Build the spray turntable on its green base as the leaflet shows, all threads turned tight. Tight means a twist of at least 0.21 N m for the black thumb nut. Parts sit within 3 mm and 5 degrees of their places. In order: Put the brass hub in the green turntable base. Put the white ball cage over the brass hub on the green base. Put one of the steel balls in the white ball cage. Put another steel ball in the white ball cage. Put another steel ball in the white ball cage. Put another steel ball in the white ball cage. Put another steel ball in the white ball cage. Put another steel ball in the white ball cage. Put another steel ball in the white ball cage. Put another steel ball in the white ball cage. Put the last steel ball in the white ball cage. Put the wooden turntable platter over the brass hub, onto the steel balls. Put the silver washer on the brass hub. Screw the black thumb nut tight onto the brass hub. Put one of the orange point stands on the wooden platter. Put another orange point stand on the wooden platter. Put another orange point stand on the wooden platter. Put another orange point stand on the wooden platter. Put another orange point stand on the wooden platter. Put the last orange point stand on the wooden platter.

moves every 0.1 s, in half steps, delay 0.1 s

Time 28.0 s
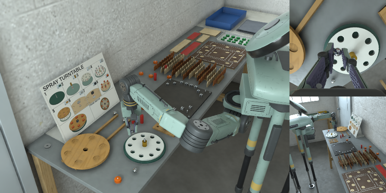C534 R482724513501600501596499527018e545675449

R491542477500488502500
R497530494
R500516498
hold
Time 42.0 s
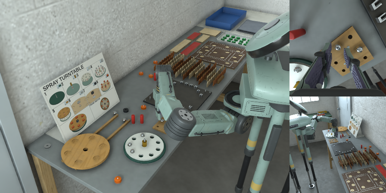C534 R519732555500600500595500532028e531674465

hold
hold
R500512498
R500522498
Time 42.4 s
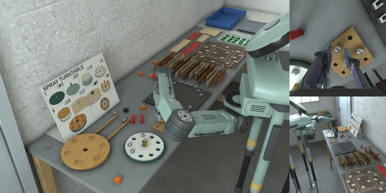C534 R519733555500600501595500532028e530674465

R500524500
R500520500
R500510500
hold
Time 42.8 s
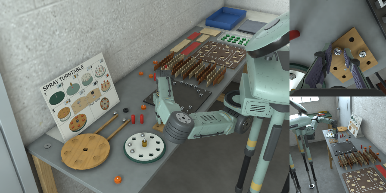C534 R519737554500600501595500532028e530676464

R500500500
R500500500498500500472
hold
hold
hold
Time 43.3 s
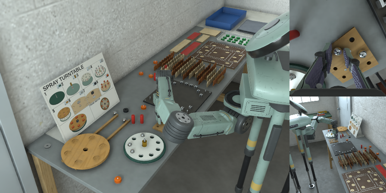C534 R519737554500600500595500532021e530676465

hold
hold
hold
hold
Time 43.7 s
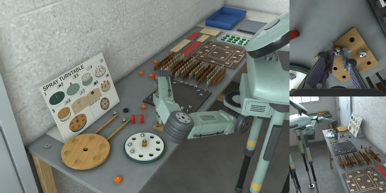C534 R519737554500600500595500532018e530676465

R500474500e506486499
R499448496e513476496
R491430477e525476481
R480430451500496500500e537484465
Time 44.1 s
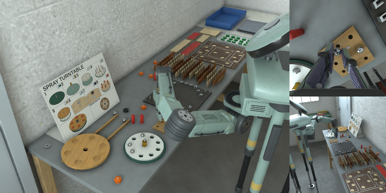C534 R518728553500600500595500532018e532672463

R469450427500494500500e545498448
R463476412500492500500e548512442
R460494404500492500500e550522440
R460500404498492500500e550524444
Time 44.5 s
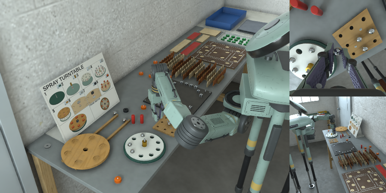C534 R510721532500600501593500538018e543674451

R460500404498492500500e547522454
R460500404498492500500e546522458
R461502402500492500500e545522462
R460504404500492500500e540518469
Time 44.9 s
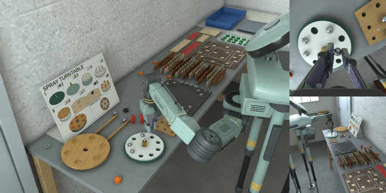C534 R502721514500600501591499542018e553680441

R460510406498492500500e544500474
R464522410498494502500e545488480
R473542432498496502500e533504482
R480560453500496502500e518526484
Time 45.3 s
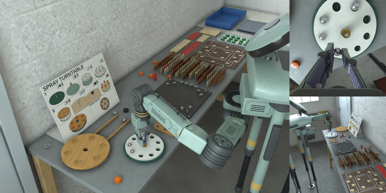C534 R495726495500600501588499547018e562681436

R491558479e505528491
R497546496
R500526502
hold
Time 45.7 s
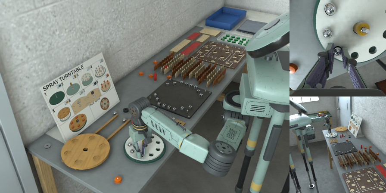C534 R493736492500600500588500547018e563686434

hold
hold
hold
R500500500500500500510
hold
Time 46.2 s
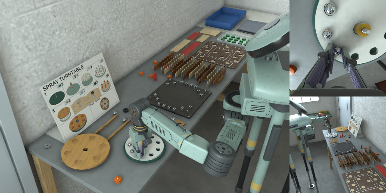C534 R493736492500600500588500547020e563686434

hold
hold
hold
hold
R502474500
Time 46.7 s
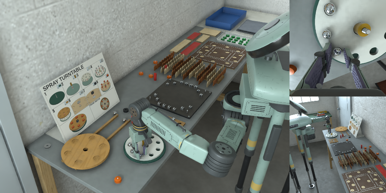C534 R493736492500600500588500547028e563686434

R505448507
R520438533e494462513
R536448559e489458519
R548466579e485464520
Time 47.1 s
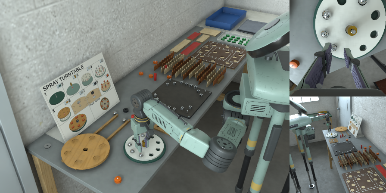C534 R498725499499600500588500547028e562679437

R553486588e477474523
R555496590500500498500e473476525
R555500590e468476528
R556500594e463474533
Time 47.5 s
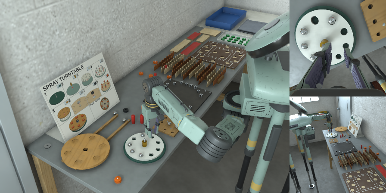C534 R509723518500600500588500547028e556673442

R556500592e449494536
R553502590e438508540
R551508588
R551520586e437506552
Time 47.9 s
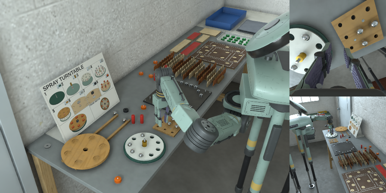C534 R521723538500600500588500547028e545671451

R545532573e437522550
R528540546e458524531
R513540522
R503524506
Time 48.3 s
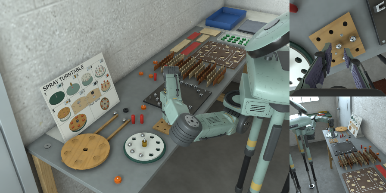C534 R528731549500600500588500547028e535675459

hold
hold
hold
R500512500
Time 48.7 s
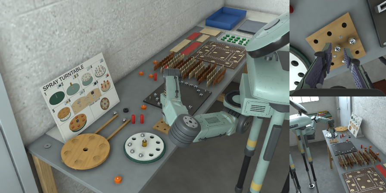C534 R528732549500600500588500547028e535675459

R500524498
R500524498
R500518498
R500510500
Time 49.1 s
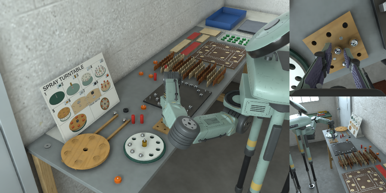C534 R528737549500600500588500547028e534678458

hold
hold
R500500500500500500472
hold
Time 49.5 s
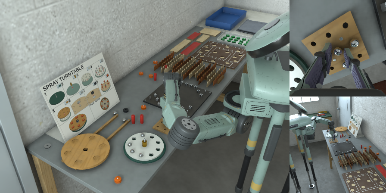C534 R528737549500600500588500547027e534678458

hold
hold
hold
hold
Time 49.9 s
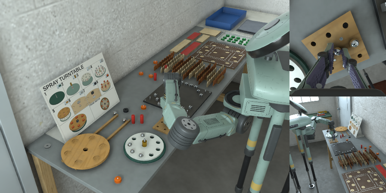C534 R528737549500600500588500547018e534678458

hold
hold
R500476500
R496450497500498500500
R482432487500494500500e519472492
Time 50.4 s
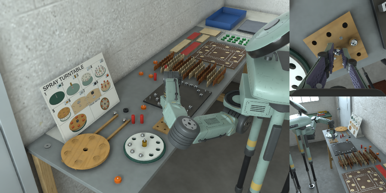C534 R527732549500600500588500548018e535676458

R461430475500488500500
R441450462498480500500
R424474449498472500500
R418494447500472500500
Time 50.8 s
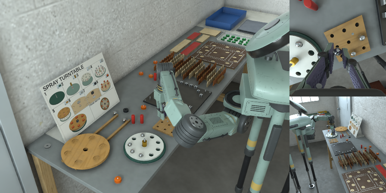C534 R515721541501600500580500560018e540673455

R416498446500472502500e517504482
R415502444498470502500e514498488
R419504445498470502500e509500491
R419514445500472502500e503508494
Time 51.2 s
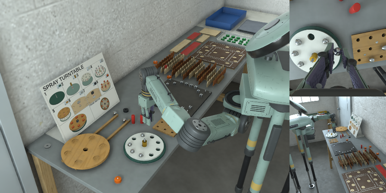C534 R495721527501600500563500578018e542674452

R426526452500476502500e499512496
R444546464500480502500
R465560477500486502500
R483560490
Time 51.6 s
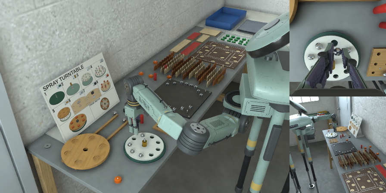C534 R485730520500600500553500585018e541679450

R496546499
R500524502
R500508500
hold
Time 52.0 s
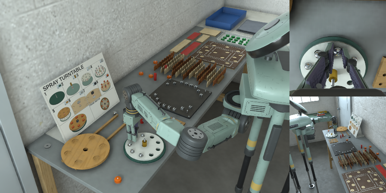C534 R484736520500600500552500585018e541683450

hold
R500500500500500500510
hold
hold
hold
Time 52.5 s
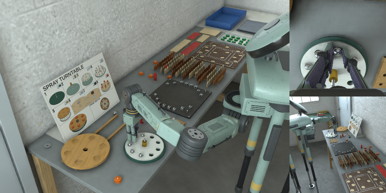C534 R484736520500600500552500585028e541683449

hold
hold
R502476502
R505450505e503470508
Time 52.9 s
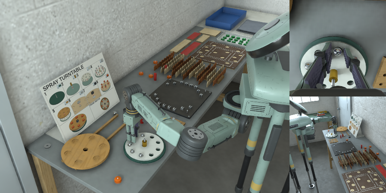C534 R484735520500600500552500585028e541682450

R526438520e507460511
R550444537e507462511
R568462553e503472510
R577484561e498478512
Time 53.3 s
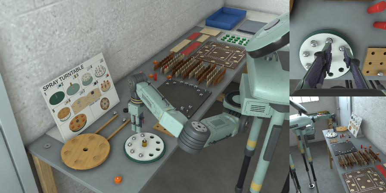C534 R494723528499600500552500585028e542674452

R579498561e496480516
R579500561500500498500e491480519
R580500563e477500523
R580500563e466512528
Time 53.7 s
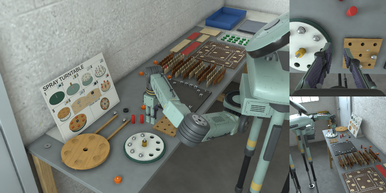C534 R511723541499600500552501585028e540671456

R581504561e467502534
R581508561e462506539
R573520556e456520545
R560534548e460518541
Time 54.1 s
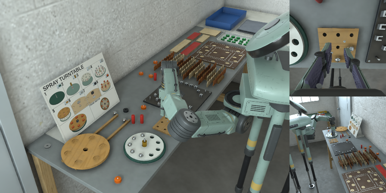C534 R528725554499600500552501585028e532673464

R538540531
R518538513
R506524503
hold
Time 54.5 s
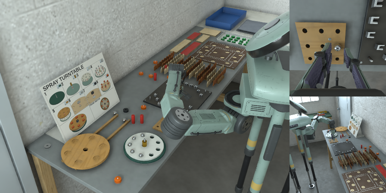C534 R533732558500600500552500585028e528675468

hold
R500500500
R500502500
R500512500
R500522498
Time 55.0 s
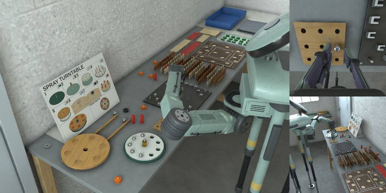C534 R533733558500600500552500585028e528675468

R500524498
R500520498
hold
hold
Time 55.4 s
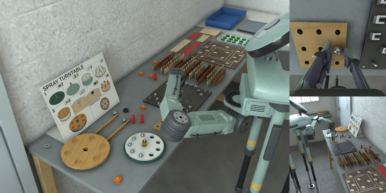C534 R533737558500600500553500585028e527677467

R500500500500500500472
hold
hold
hold
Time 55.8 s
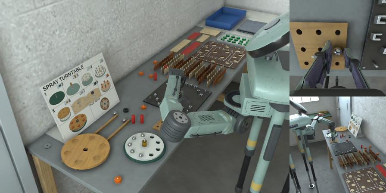C534 R533737558500600500553500585022e527677467

hold
hold
hold
hold
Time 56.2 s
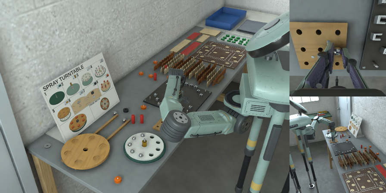C534 R533737558500600500553500585018e527677467

R498474500
R497448496
R485432480e522478483
R469432462e531486468
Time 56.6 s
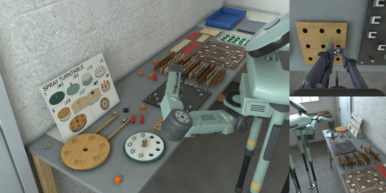C534 R531726555500600500553500585018e530674466

R452448439e537504450
R441476426e538522445
R436494421e538532443
R434502419e537534448
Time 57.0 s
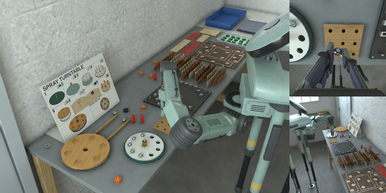C534 R520721541500600501553499585018e538678454

R436512419e544512455
R438524423e548498460
R453542441e532510470
R469560462e515532478
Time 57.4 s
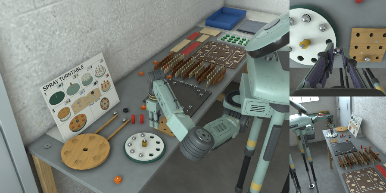C534 R508726526501600501552499585018e546681445

R485560480e506532487
R497546496e501524492
R500526500e501510496
R500510502
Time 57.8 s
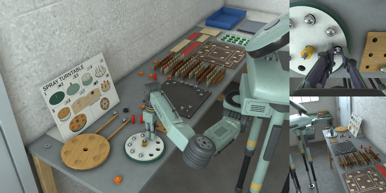C534 R506736523500600500553500585018e547687443

hold
hold
R500498500500500500510
hold
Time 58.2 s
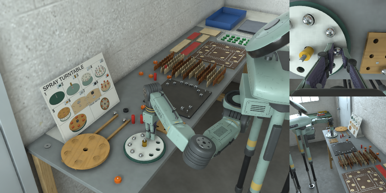C534 R506736523500600500553500585019e547686443

hold
hold
hold
hold
R502478500
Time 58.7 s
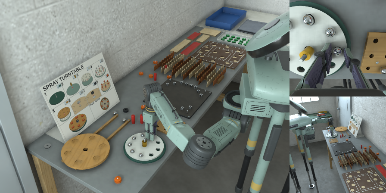C534 R506736523500600500553500585028e547686443

R506456503
R524444515
R544444530
R563462543e498462516
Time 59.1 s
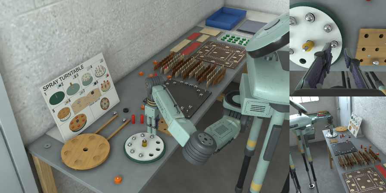C534 R511725527500600500553500585028e547681445

R574484548e496464518
R582498553
R580506553
R571522546
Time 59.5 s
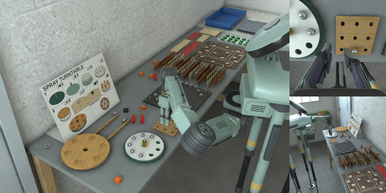C534 R528723538499600500553501585028e545674450

R557536538
R537542525
R517538512
R506522503
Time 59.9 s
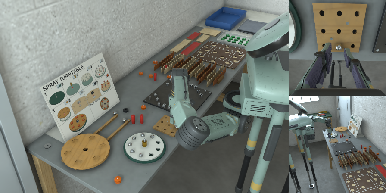C534 R536731543500600500552501585028e541674453

hold
hold
hold
R500512500e502498498
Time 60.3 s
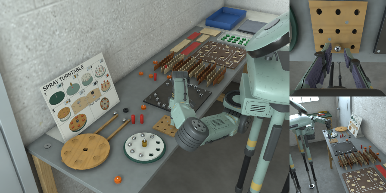C534 R537732543500600500553500585028e541675453

R500524500
R500524500
R500520500
hold
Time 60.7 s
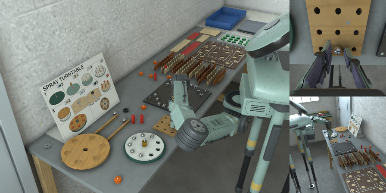C534 R537737543500600500553500585028e540676453

hold
R500500500
R500500500500500500472
hold
hold
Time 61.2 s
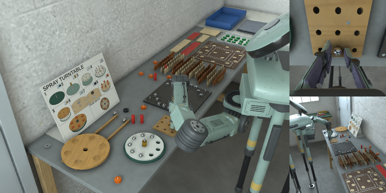C534 R537737543500600500553500585024e540676453

hold
hold
hold
hold
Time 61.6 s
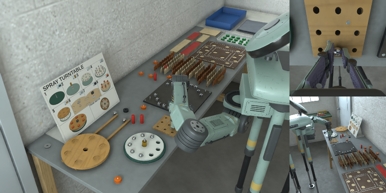C534 R537737543500600500553500585018e540676453

hold
R500474498
R497446494
R483430476500498500500
R470430454500496500500
